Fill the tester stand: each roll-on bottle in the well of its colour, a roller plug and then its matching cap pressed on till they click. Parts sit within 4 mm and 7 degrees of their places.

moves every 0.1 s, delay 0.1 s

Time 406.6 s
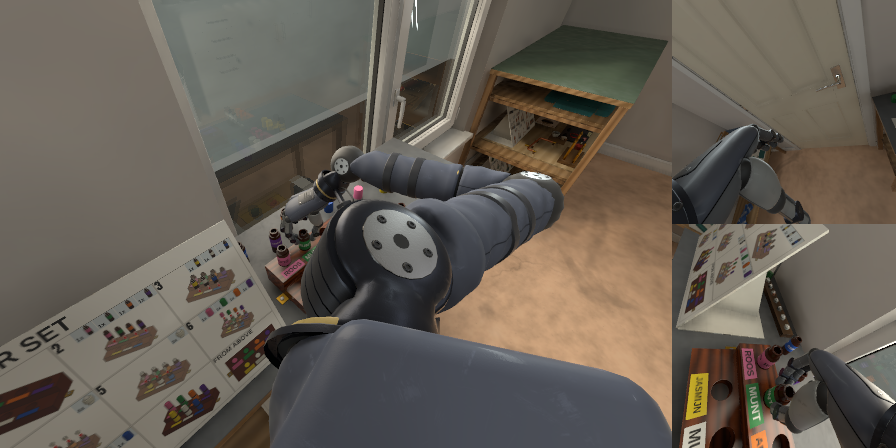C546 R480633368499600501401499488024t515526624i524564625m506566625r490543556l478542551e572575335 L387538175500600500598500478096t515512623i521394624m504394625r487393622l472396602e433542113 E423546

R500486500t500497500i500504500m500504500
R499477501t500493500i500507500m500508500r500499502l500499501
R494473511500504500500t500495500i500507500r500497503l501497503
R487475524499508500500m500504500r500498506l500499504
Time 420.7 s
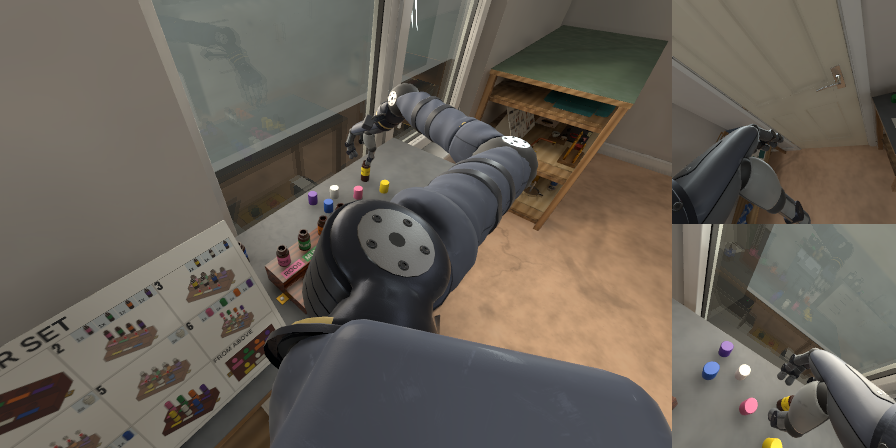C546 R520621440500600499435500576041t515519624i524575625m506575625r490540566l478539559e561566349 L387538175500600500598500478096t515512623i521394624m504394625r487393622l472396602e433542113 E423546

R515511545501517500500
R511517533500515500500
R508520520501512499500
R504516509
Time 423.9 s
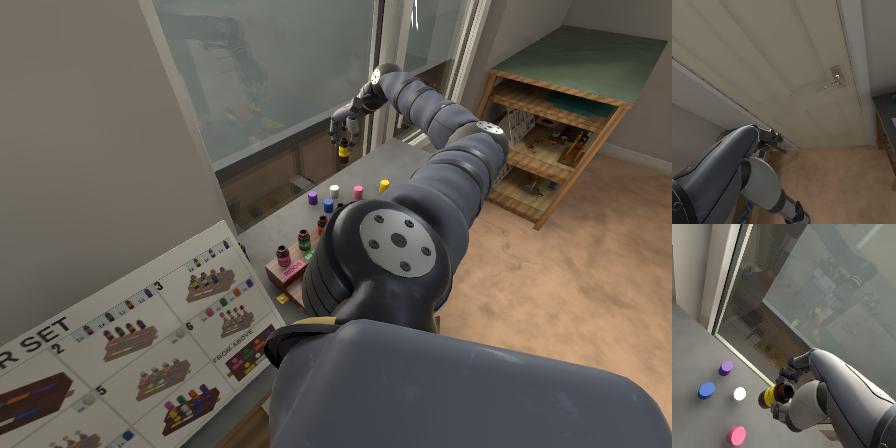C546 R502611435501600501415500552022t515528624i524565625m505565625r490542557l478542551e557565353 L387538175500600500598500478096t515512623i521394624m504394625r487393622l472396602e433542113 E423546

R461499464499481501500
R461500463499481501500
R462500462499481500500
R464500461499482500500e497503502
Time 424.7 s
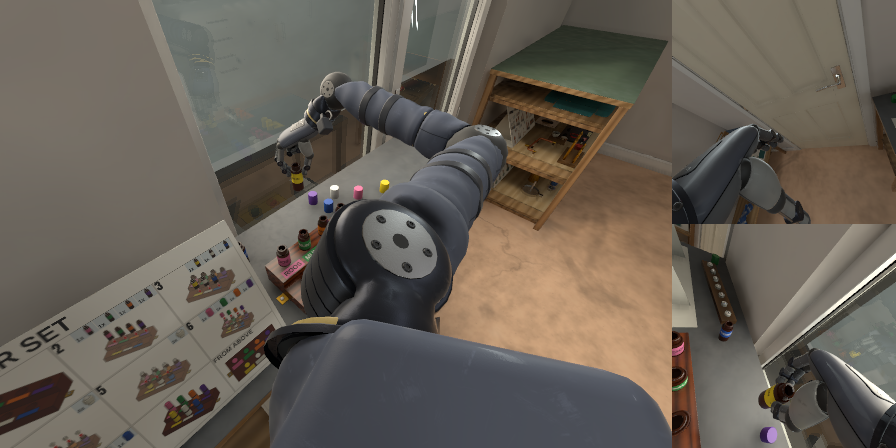C546 R473611403500600501400500502022t515528624i524566625m505565625r490542556l478542551e556566353 L387538175500600500598500478096t515512623i521394624m504394625r487393622l472396602e433542113 E423546

R489499450499482500500
R501499449499482501500e511506490
R511500449500481500500e516509485
R519500451500481500500
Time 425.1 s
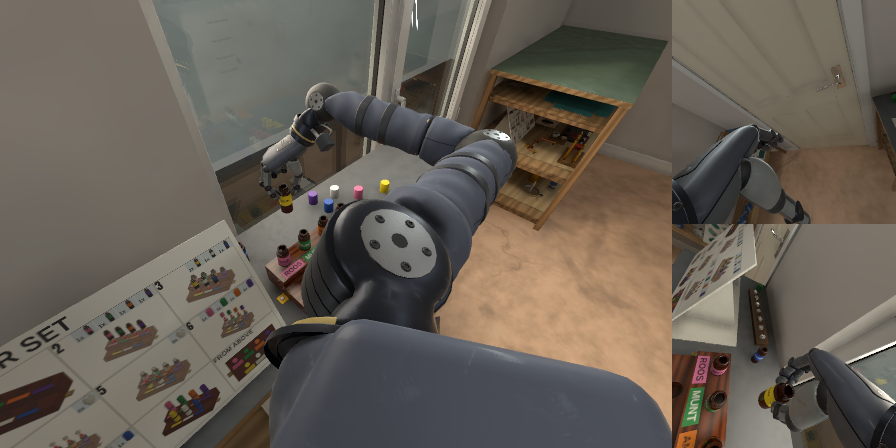C546 R471611379500600501404501471022t515528624i524566625m505565625r490542556l478542551e561568349 L387538175500600500598500478096t515512623i521394624m504394625r487393622l472396602e433542113 E423546

R523501453499481500500
R525508455499482500500
R526516458499482500500
R524526465499482500500e515508480
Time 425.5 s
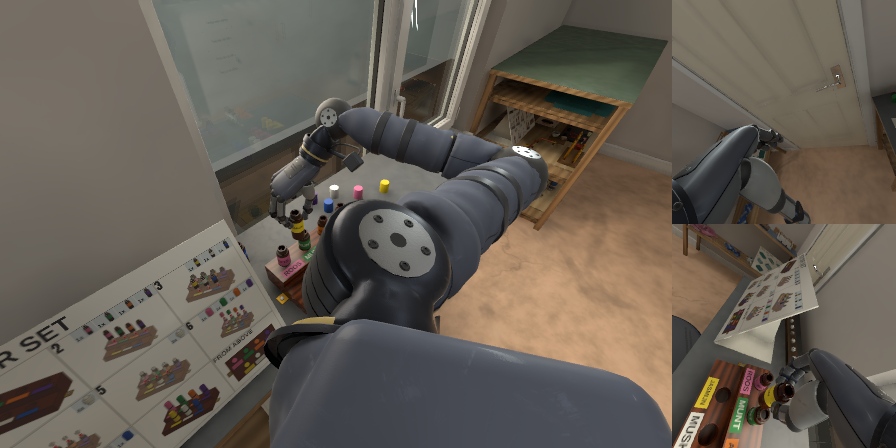C546 R481614359500600501416500446022t515528624i524566625m505565625r490542556l478542551e570569340 L387538175500600500598500478096t515512623i521394624m504394625r487393622l472396602e433542113 E423546

R520533473499482500500e509509486
R512533483499485500500e503507494
R506528491499489500500
R502520497500494500500
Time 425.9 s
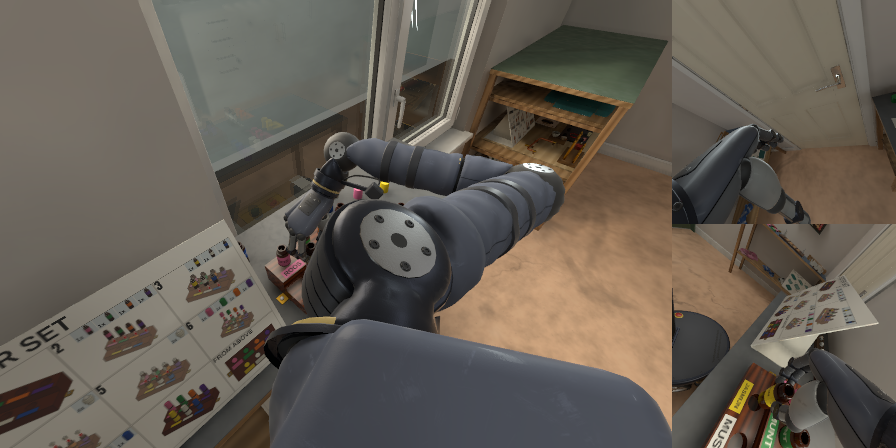C546 R487628351500600500430499429022t515528624i524566625m505565625r490542556l478542551e571573337 L387538175500600500598500478096t515512623i521394624m504394625r487393622l472396602e433542113 E423546

R501511499
R500504500t500515496i499493498m501492497r500501499
Rt500512497i499494499m501493498
hold
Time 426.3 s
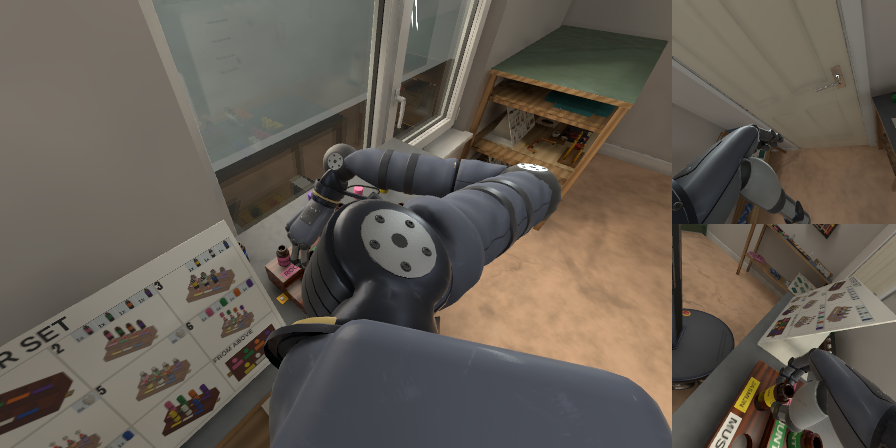C546 R487631351500600500431500427023t514528624i524566625m507565625r490543556l478542551e571573337 L387538175500600500598500478096t515512623i521394624m504394625r487393622l472396602e433542113 E423546

hold
R502504501i499494498
R503508501
R502511500
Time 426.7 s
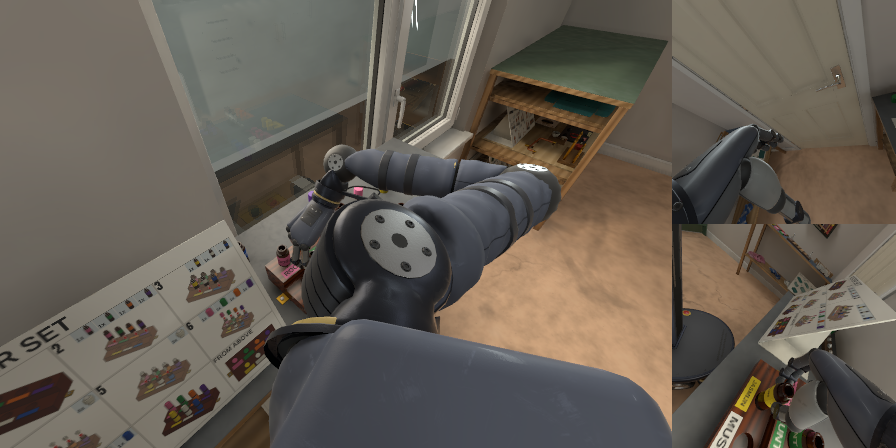C546 R488632351500600500431500428023t514528624i524565625m507565626r490543556l478542551e571573337 L387538175500600500598500478096t515512623i521394624m504394625r487393622l472396602e433542113 E423546

R500512500
R500513500
R500513500
R500510500e497505501
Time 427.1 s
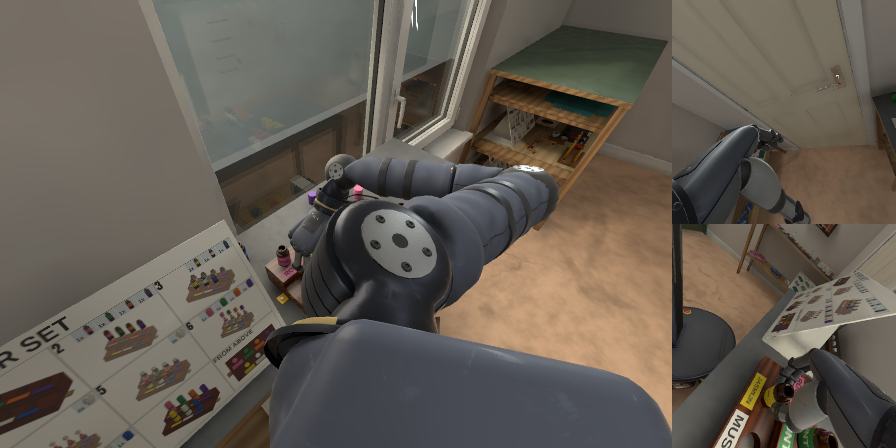C546 R488637351500600500431500428023t514528624i524565625m507565626r490543556l478542551e571574337 L387538175500600500598500478096t515512623i521394624m504394625r487393622l472396602e433542113 E423546

R500507500e498505500
hold
Rt502513496
Rt502514496m499492497
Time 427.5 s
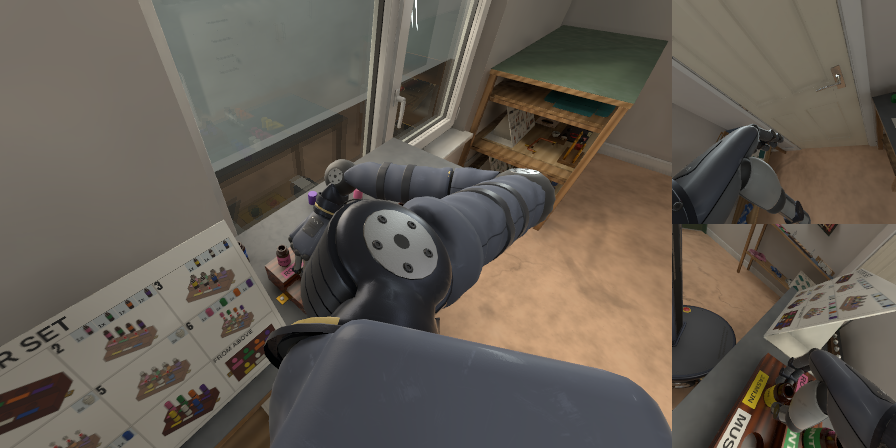C546 R488640351500600500431500428023t514528624i524565625m507565626r490543556l478542551e570575337 L387538175500600500598500478096t515512623i521394624m504394625r487393622l472396602e433542113 E423546

R500501500
Rt502510498i499496499m499494498
R501500500t500503500i500498500m500498500
R501499500t500499500i500501500m501501500
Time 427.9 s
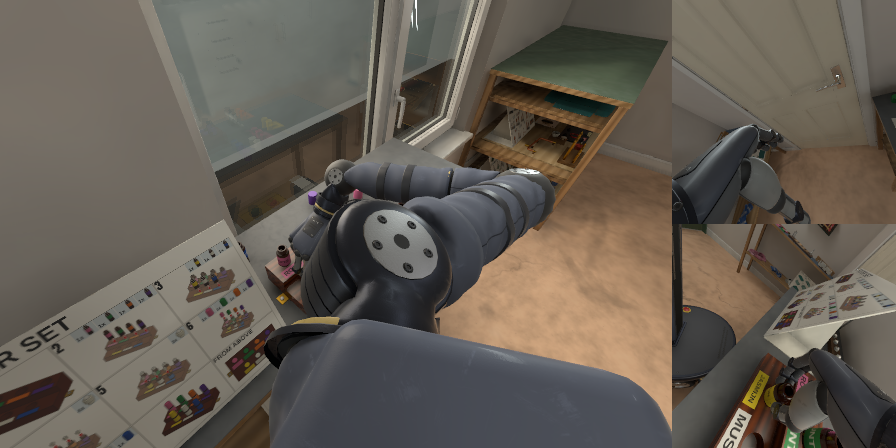C546 R488640351500600500431500428024t514527624i524566625m506565626r490543556l478542551e570575337 L387538175500600500598500478096t515512623i521394624m504394625r487393622l472396602e433542113 E423546

R500498500t500498500i500502500m501502500
R500496500t500497500i500503500m501503500
R500487500t500496500i500504500m500504500
R501477501t500494500i500506500m500507500r500498504l501498502
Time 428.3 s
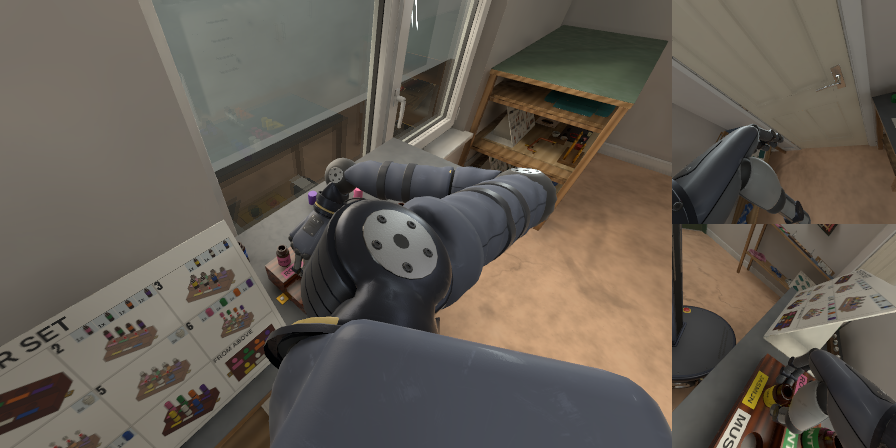C546 R488638351500600500431500428029t514524624i524568625m507568626r490543556l478542551e571575337 L387538175500600500598500478096t515512623i521394624m504394625r487393622l472396602e433542113 E423546

R508469507500501500500i500505500r500499504l501498505e506493495
R517468514500503499500t501497500r500498507l500499504e508495491
R527478524500505499500l500499502e510498487
R535490531500506500500i500501500r500500504l500500502
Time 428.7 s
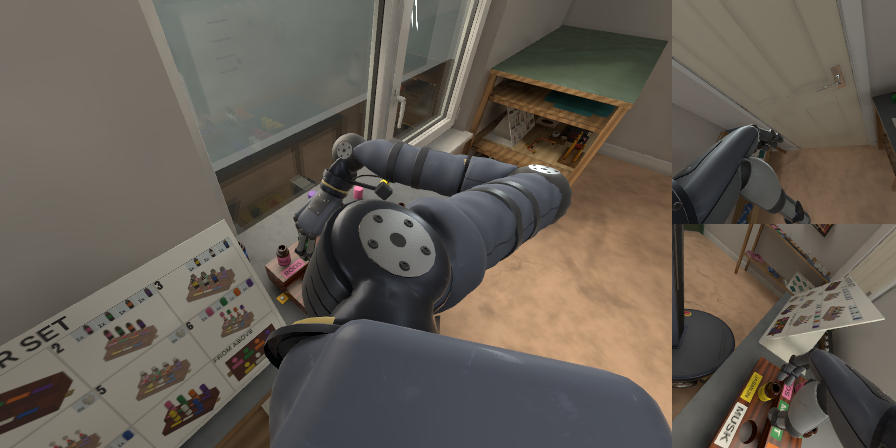C546 R493626355500600500429500430040t515519624i524574625m507575626r490541562l478540555e573572335 L387538175500600500598500478096t515512623i521394624m504394625r487393622l472396602e433542113 E423546

R539497534500507500500r500500502
R539500535500507500500r500500502
R538501535500506500500r500500502l500500502
R538500534500506499500
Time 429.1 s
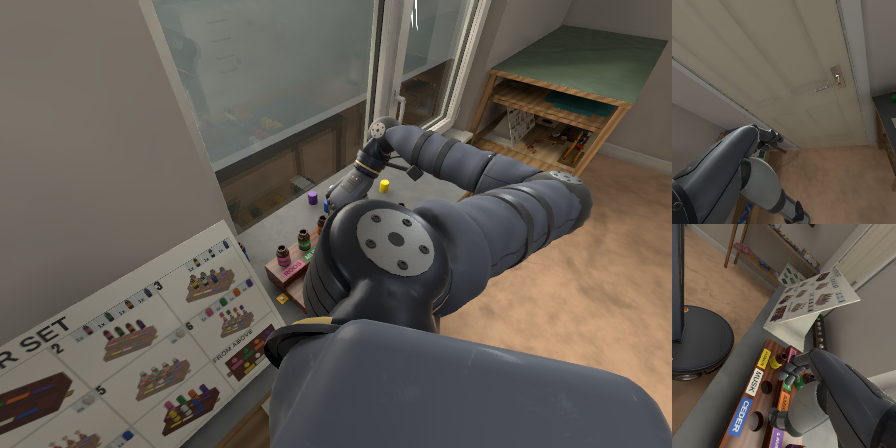C546 R509624370499600500422499437041t515519624i524575625m507575626r490540565l478540557e577571330 L387538175500600500598500478096t515512623i521394624m504394625r487393622l472396602e433542113 E423546

R539500534500506499500r500500501
R539500534500506499500l501500501
R538500535500506500500
R538500535501507500500
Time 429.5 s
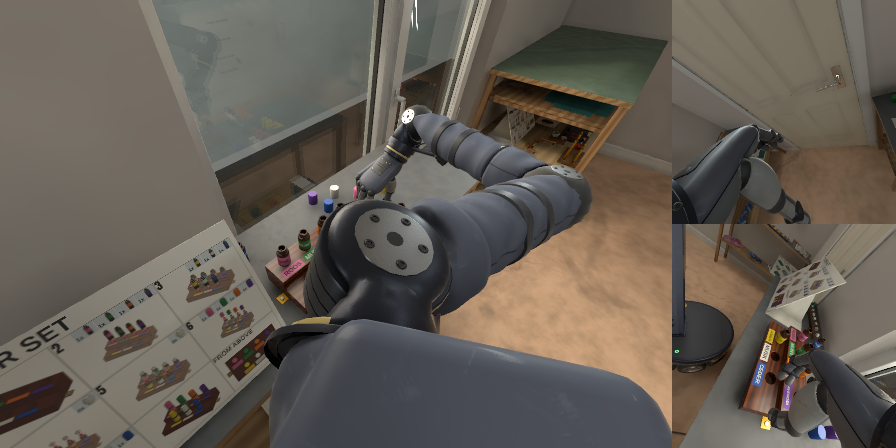C546 R528624387499600499416499446041t515519624i524575625m507575626r490540566l479539559e576569332 L387538175500600500598500478096t515512623i521394624m504394625r487393622l472396602e433542113 E423546

R537502533501507499500
R536504531500506499500
R528507526500504499500
R520511518501503499500
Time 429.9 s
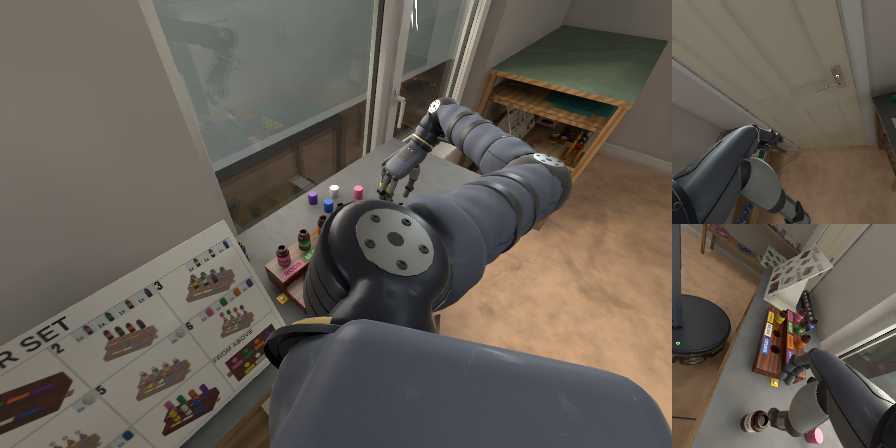C546 R542625399499600499412499453041t515519624i524575625m507575626r490540566l479539559e572568337 L387538175500600500598500478096t515512623i521394624m504394625r487393622l472396602e433542113 E423546

R510511510501502499500
R503508503
R500504500
hold
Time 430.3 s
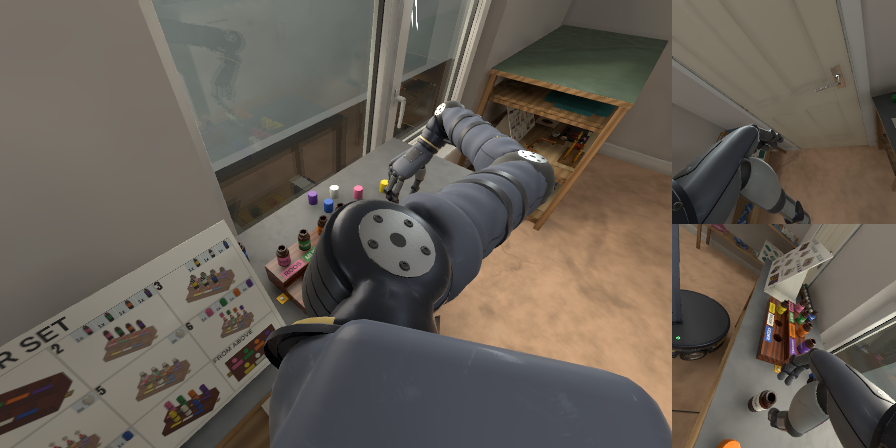C546 R546629402500600500411500455041t515519624i524575625m507575626r490540566l479539559e569570340 L387538175500600500598500478096t515512623i521394624m504394625r487393622l472396602e433542113 E423546

hold
R501512500t500504500i500496500m499495500
R502523500t500505500i500495500m499494500
R501525500t500505500i500495500m500494500
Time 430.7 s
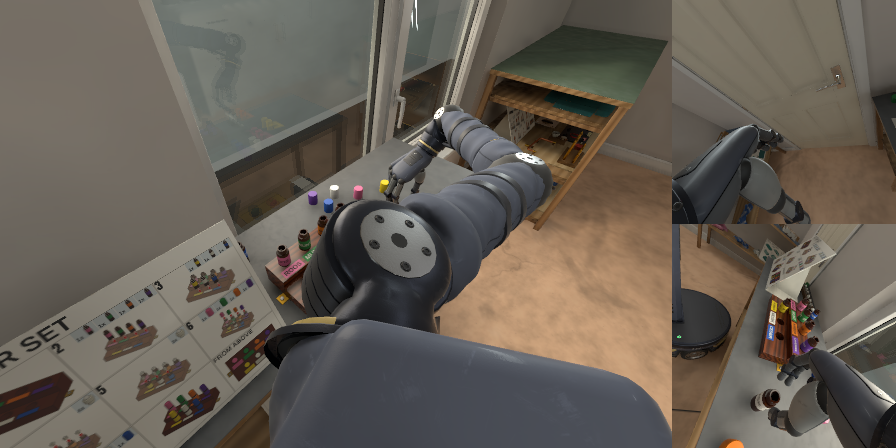C546 R546633402500600500411500455037t515521624i524573625m506572626r490540566l479539559e569571341 L387538175500600500598500478096t515512623i521394624m504394625r487393622l472396602e433542113 E423546

R500521500t500504500i500495500m500494499
R500515500t500504500i500495500m500494499
R500509500t500504500i500495500m500499500
Rt500499500i500495500
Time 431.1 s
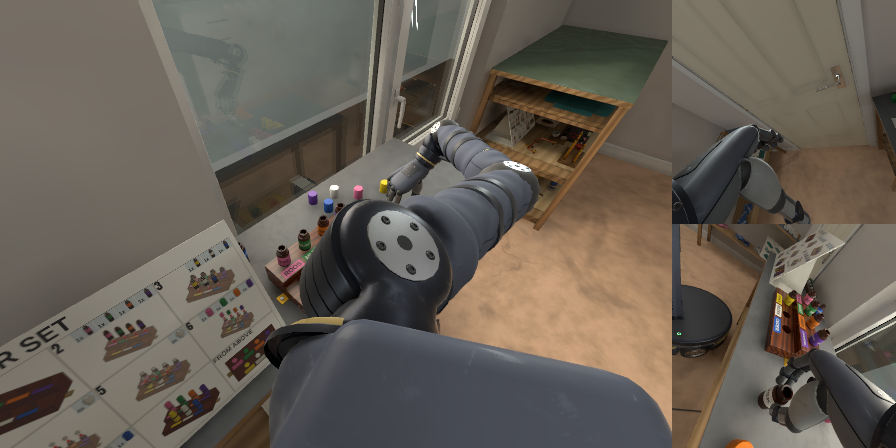C546 R546641402500600500411500455026t515525625i524566625m506566625r490540566l479539559e567575341 L387538175500600500598500478096t515512623i521394624m504394625r487393622l472396602e433542113 E423546

Rt500501500i499500500m500499500
Rt501509498i499497499m500495498r500500499
Rt501516496i499495498m500493497r500500497l500500497
Ri499494498
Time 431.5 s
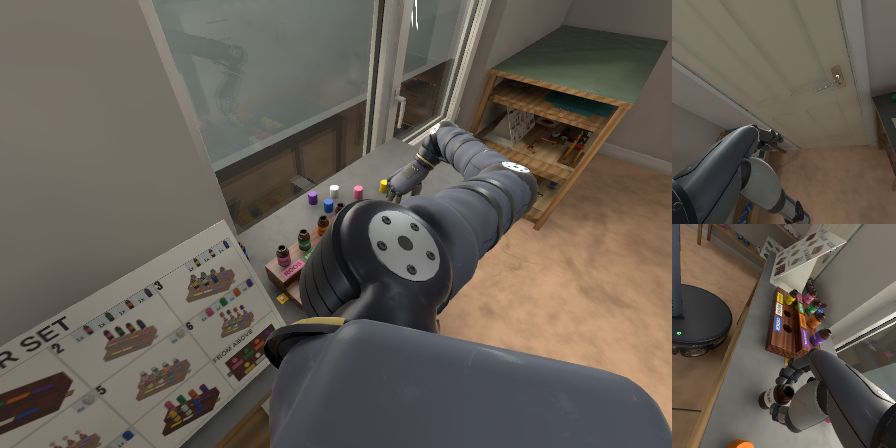C546 R546642402500600500411500455024t515527624i524565625m506566625r490540565l479540558e566575341 L387538175500600500598500478096t515512623i521394624m504394625r487393622l472396602e433542113 E423546

Rt501515496i499493498m500493498r500500497l501500497
R500498500m500492498r500500497l501501498
R500489500t501515496l501501498
R498478498500499500500i499492498m499492497r500500497l500500498
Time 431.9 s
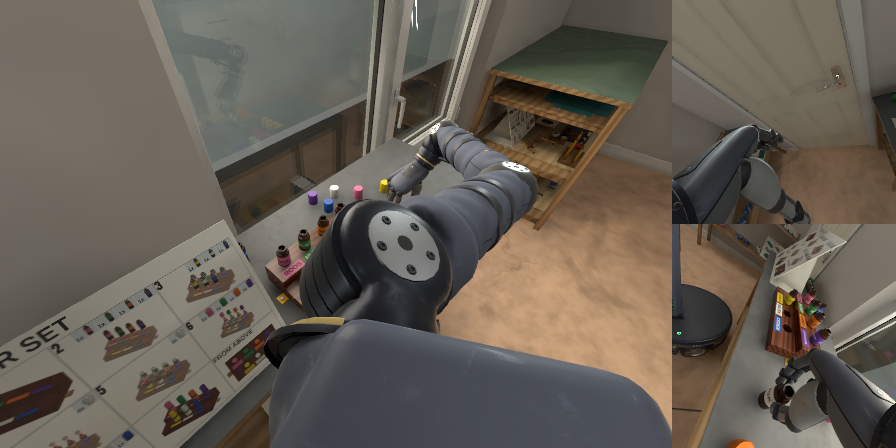C546 R546640402500600500411500455023t515527624i524565625m507565626r490540561l479540555e567575341 L387538175500600500598500478096t515512623i521394624m504394625r487393622l472396602e433542113 E423546

R492468492500497500500t501516496l500500498
R484464486500494500500r500501497l500500498
R474469478500493500500t501519495i499492498m500491497l500501498
R467479473499493500500t501520494i499491497m500490496r500501498
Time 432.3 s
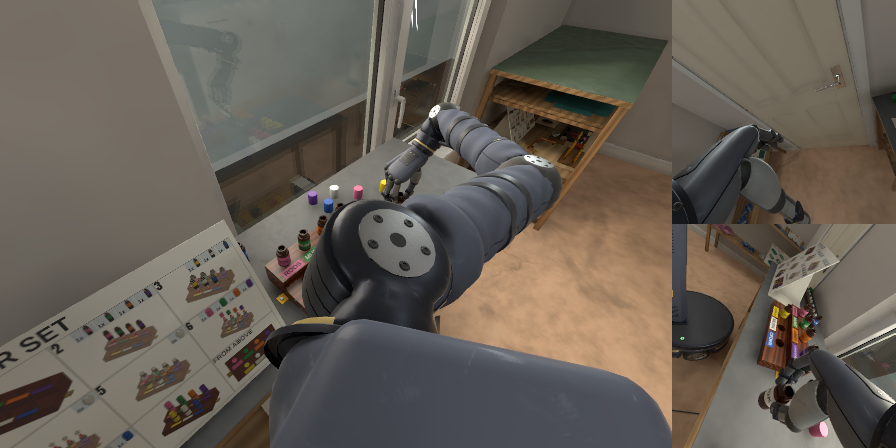C546 R541628398500600501414501450023t515527624i524564625m506565625r490541558l479540553e571570338 L387538175500600500598500478096t515512623i521394624m504394625r487393622l472396602e433542113 E423546

R464489470499493500500r500501498l500501499
R463496469500493501500l500501499
R462500468500493501500r499501499
R462501468499493501500
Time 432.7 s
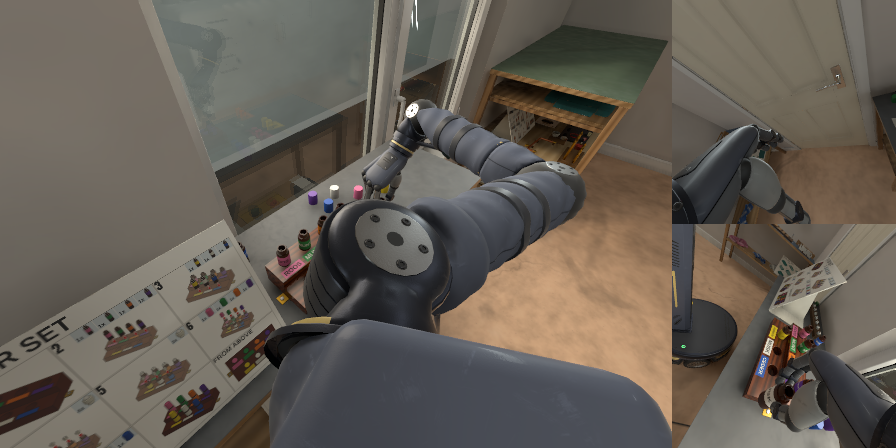C546 R526623385501600501419501441022t515527624i524564625m506565625r490542556l478542551e575569333 L387538175500600500598500478096t515512623i521394624m504394625r487393622l472396602e433542113 E423546

R462500468499493501500
R462500468499494500500
R463503469500494500500
R465507471500493501500
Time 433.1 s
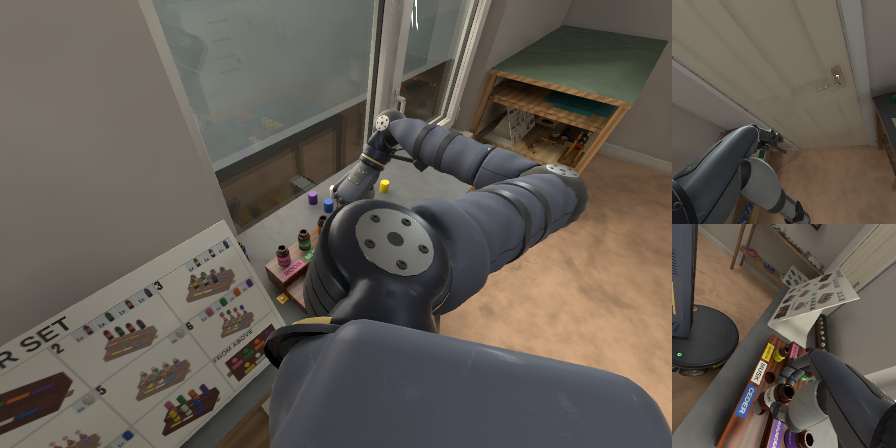C546 R507624369501600500427501432022t515527624i524564625m506565625r490542556l478542551e575570332 L387538175500600500598500478096t515512623i521394624m504394625r487393622l472396602e433542113 E423546

R473511478500494501500
R483515486499496501500e495507505
R492513493e496509502
R498508498
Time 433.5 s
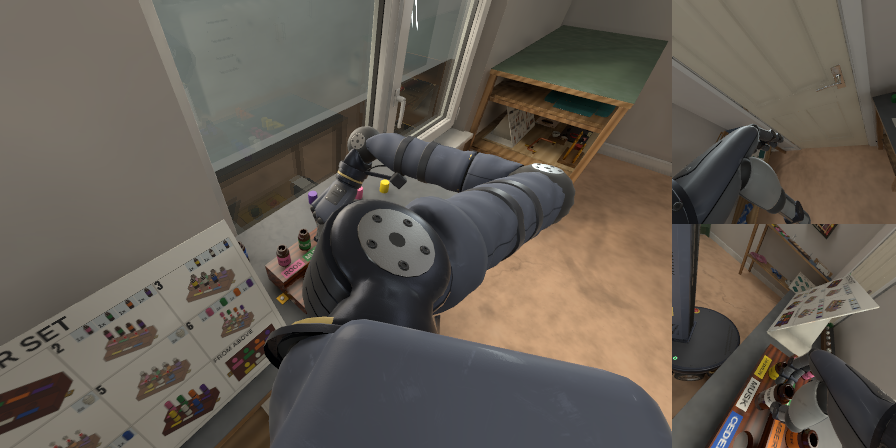C546 R499629362500600500431500427022t515527624i524564625m506565625r490542556l478542551e573572334 L387538175500600500598500478096t515512623i521394624m504394625r487393622l472396602e433542113 E423546

R500504500500500500500
hold
hold
hold
R500503501501500500500
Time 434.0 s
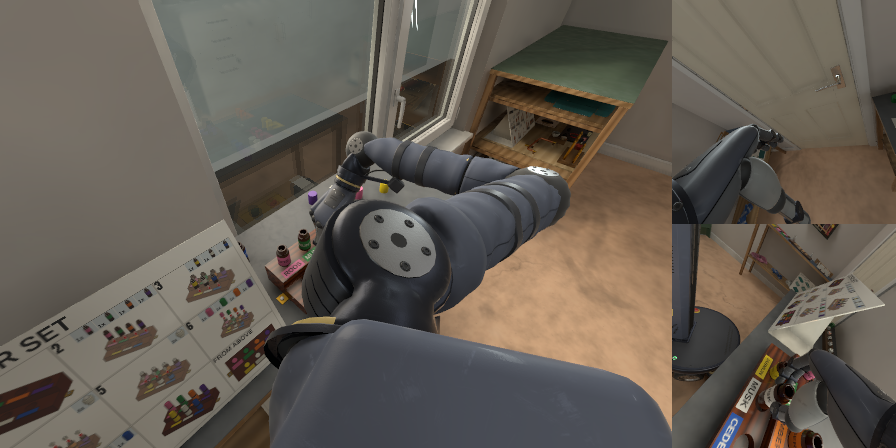C546 R499631362500600500431500427022t515527624i524564625m506565625r490542556l478542551e573573334 L387538175500600500598500478096t515512623i521394624m504394625r487393622l472396602e433542113 E423546

R500508502
R500511501
R500512500
R500513500
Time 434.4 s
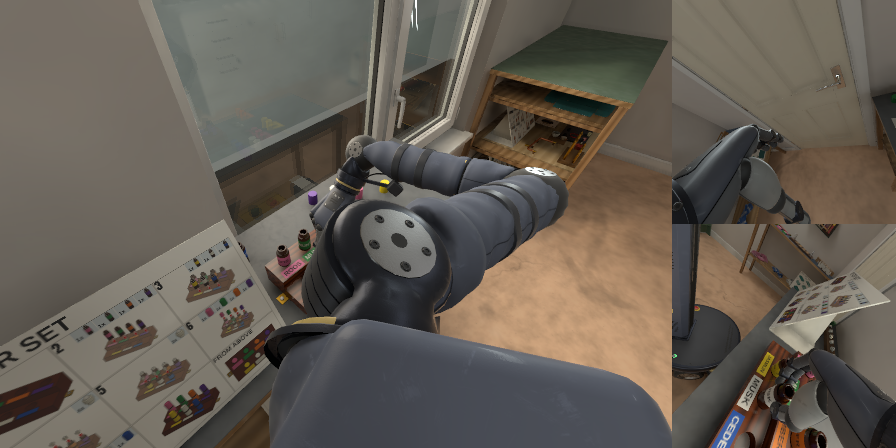C546 R499634363500600500431500427022t515527624i524564625m506565625r490542556l478542551e573573335 L387538175500600500598500478096t515512623i521394624m504394625r487393622l472396602e433542113 E423546

R500513500
R500510500
R500507500
hold
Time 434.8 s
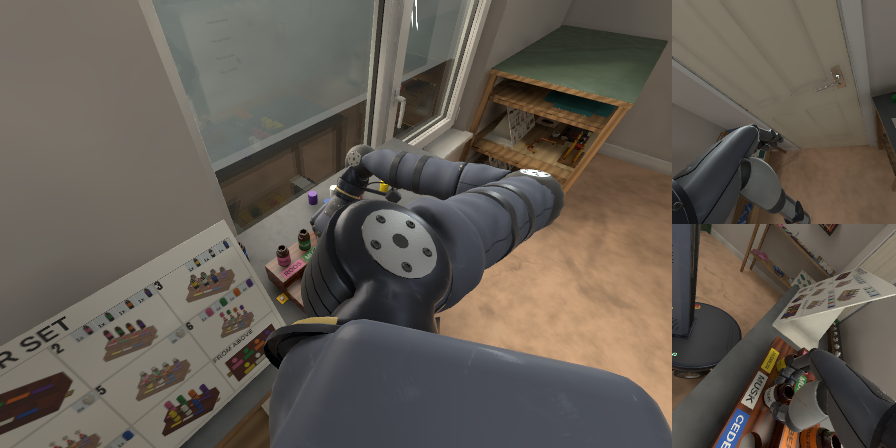C546 R499639363500600500431500427022t515527624i524564625m506565625r490542556l478542551e572574335 L387538175500600500598500478096t515512623i521394624m504394625r487393622l472396602e433542113 E423546

hold
R500500500t501515496i499493498m500493497
R500499500t500505499i499498499m500497499
R500498500t500499500i500501500m500501500
R500495500t500498500i500502500m500502500
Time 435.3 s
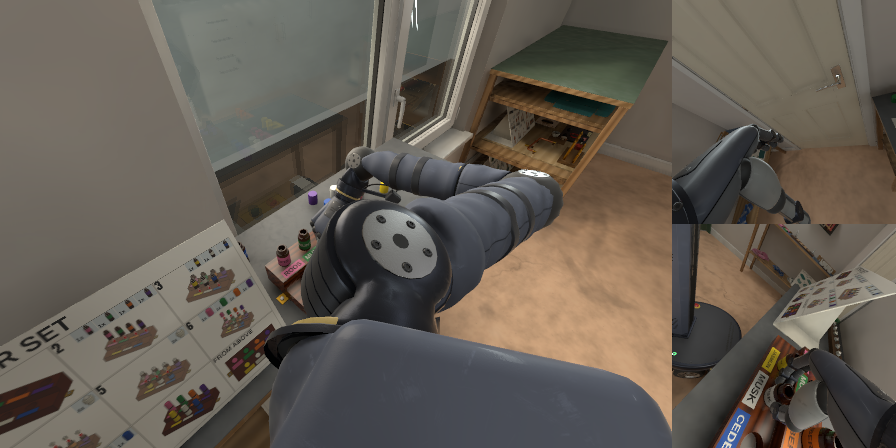C546 R499640363500600501431501427024t515526624i524565625m506566625r490542556l478542551e572574335 L387538175500600500598500478096t515512623i521394624m504394625r487393622l472396602e433542113 E423546

R500487500t500497500i500503500m500503500
R499477500t500496500i500504500m500504500
R493467500500502500500t500494500i500507500m500507500r500500503l501498502e502495500
R485463500500505500500r500499504l501497504
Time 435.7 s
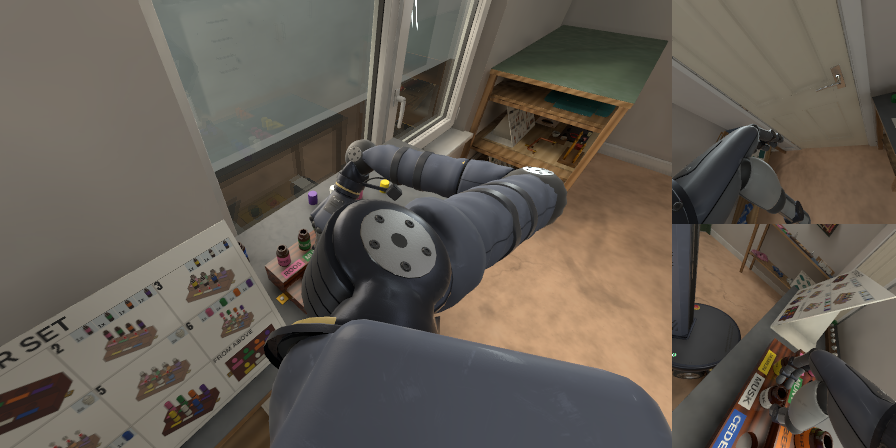C546 R498632363500600501431501428032t515523624i524569625m506570625r490542556l478542551e573572335 L387538175500600500598500478096t515512623i521394624m504394625r487393622l472396602e433542113 E423546

R471472502500507500500i500504500r500498507l500499504
R459484503500508500500l500499503
R451493503500509500500r500499505
R450498503500509500500r500500502l500500502e474499527
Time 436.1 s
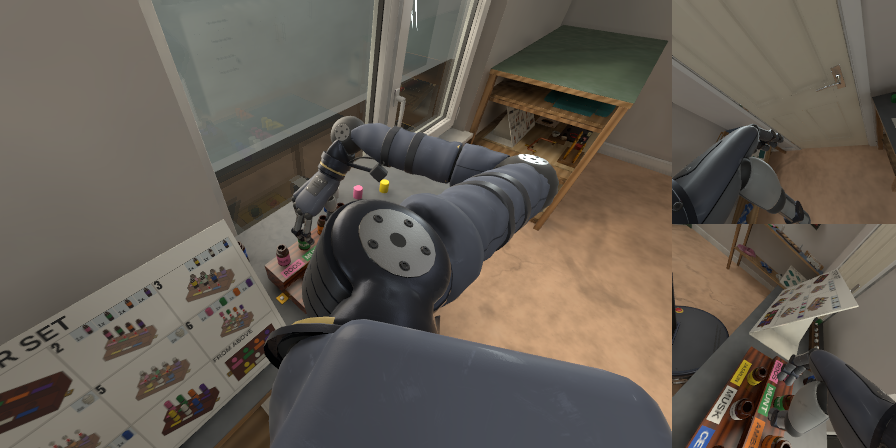C546 R484622364500600501424501435040t515519624i524574625m506575625r490540563l478539556e566569344 L387537175500600500598500478096t515512623i521394624m504394625r487393622l472396602e433542113 E423546

R450500503500509501500r500500502l501500502e472499526
R451500503500509501500e470494526
R451500503500509500500l501500502e468491526
R451501503500509500500
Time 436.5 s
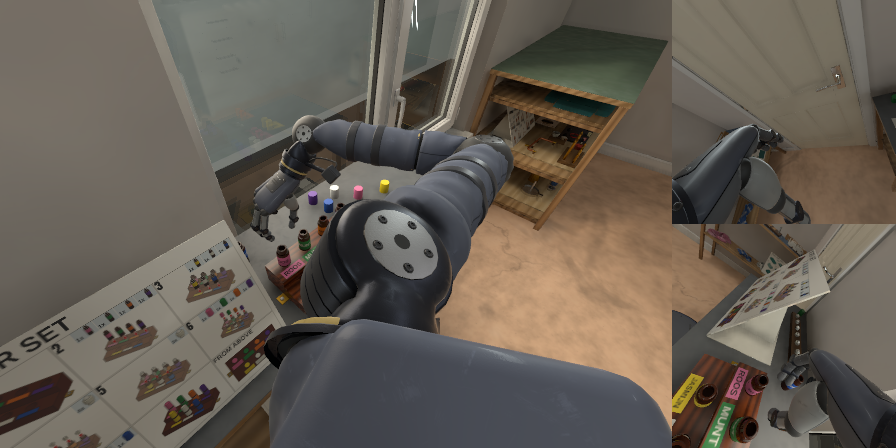C546 R463622365501600500416501446041t515519624i524574625m506575625r490540566l479539558e553567355 L387538175500600500598500478096t515512623i521394624m504394625r487393622l472396602e433542113 E423546

R452504503500507501500l500500502
R456509503500505501500
R467514502500503501500
R480518501
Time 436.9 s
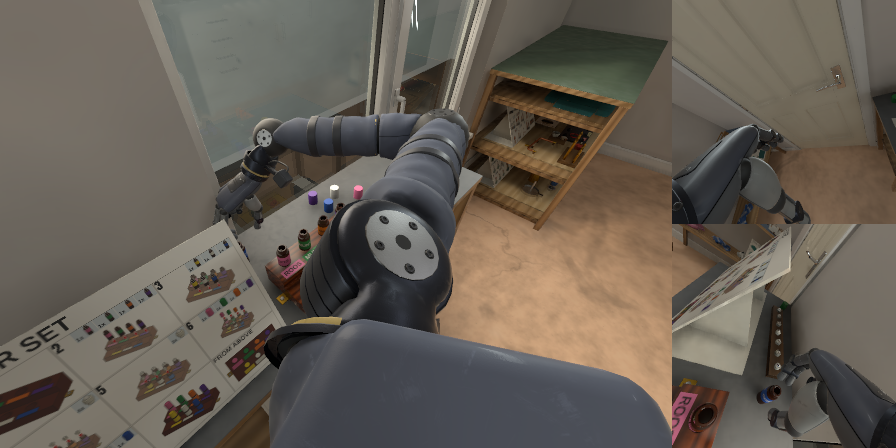C546 R445623366501600500411500454041t515519624i524574625m506575625r490540566l478539560e541562363 L387538175500600500598500478096t515512623i521394624m504394625r487393622l472396602e433542113 E423546

R492515501
R498510501
hold
hold
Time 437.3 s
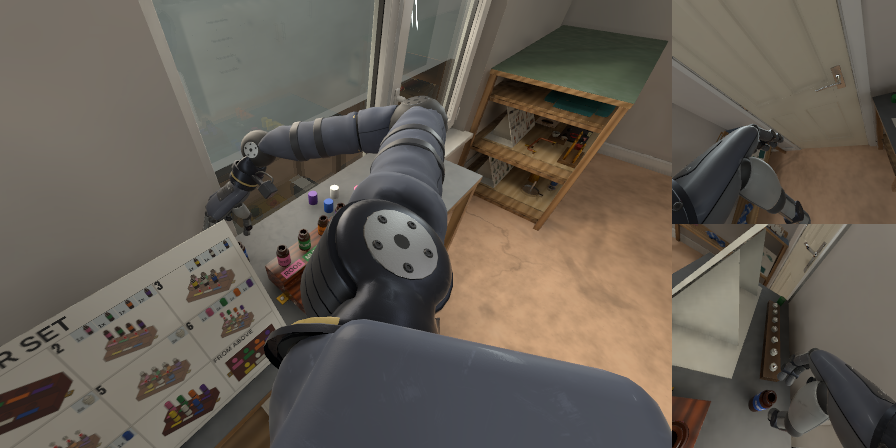C546 R439630366500600500411500455041t515519624i524574625m506575625r490540566l478539560e534560366 L387538175500600500598500478096t515512623i521394624m504394625r487393622l472396602e433542113 E423546

hold
R501512500t500505500i499496500m500495500e497494502
R501523500e490492504
R500525500t500505500i500496500m500495500e489493504
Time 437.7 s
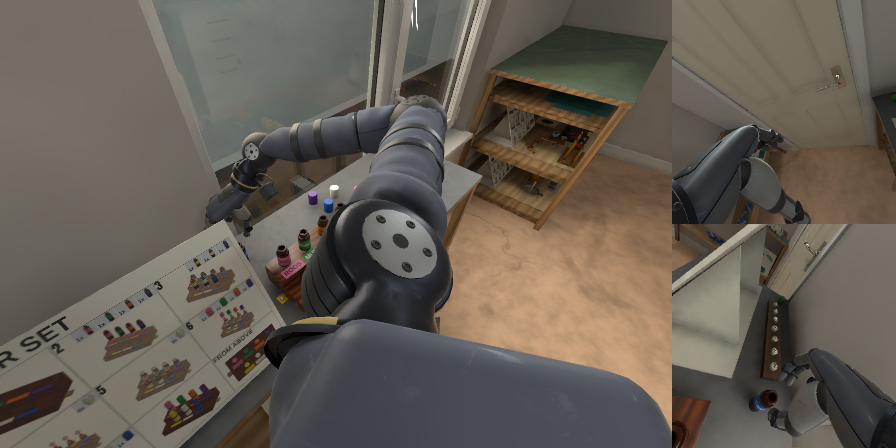C546 R440633366500600500411500455036t515521624i524572625m506572625r490540566l478539560e532558367 L387538175500600500598500478096t515512623i521394624m504394625r487393622l472396602e433542113 E423546

R500521500t500505500i500496500m500495500e490496504
R500515500t500504500i500496500m500495500
R500509500t500504500i500496500m500495500
R500504499t500502500i500496500m500499500
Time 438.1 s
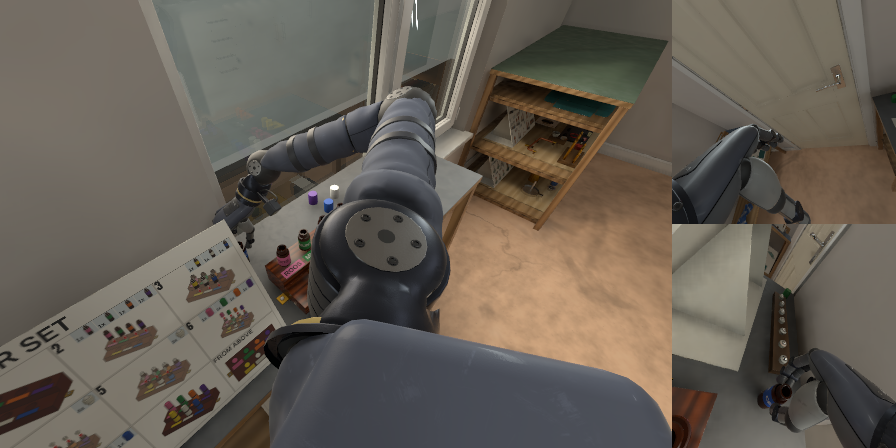C546 R439641366500600500411500455026t515526625i524567625m506566625r490540566l478539560e529557367 L387538175500600500598500478096t515512623i521394624m504394625r487393622l472396602e433542113 E423546

Ri500501500
R501501500t500509497i499498499m500496498r500500499l501500499
Rt501517495i499494498m500492497r500500497l501500497
Rt502520494i499491498m500489496
